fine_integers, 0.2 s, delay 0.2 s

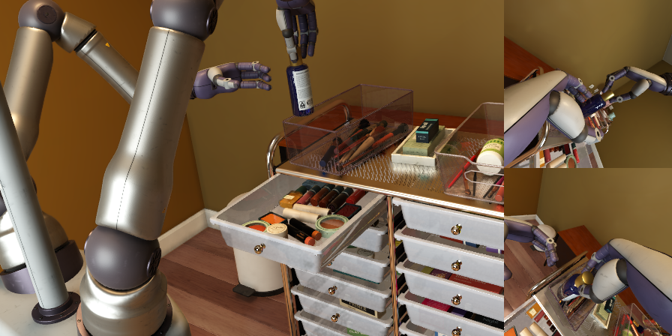R 586 -102 261, -1 0 -100, 90 44 -1, 19, tips 16 32 137, 24 68 139, 6 65 138, -13 61 134. L 529 -8 212, -10 -99 0, -99 10 1, 71, tips 17 -8 137, 26 -95 138, 6 -96 138, -16 -97 134. Camera -350 -949 550, 61 68 -39, 70 -70 -14
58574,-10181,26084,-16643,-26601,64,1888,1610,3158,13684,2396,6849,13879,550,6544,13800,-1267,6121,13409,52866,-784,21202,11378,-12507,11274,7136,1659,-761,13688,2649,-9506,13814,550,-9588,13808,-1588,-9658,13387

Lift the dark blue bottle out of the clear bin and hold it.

52679,-11651,26813,-16680,-26571,70,406,1902,5145,13087,2298,5371,13372,550,5992,13575,-1229,6198,13411,52531,-4016,21195,11391,-12502,11277,7182,1670,-726,13687,2654,-9445,13798,550,-9578,13877,-1613,-9636,13387
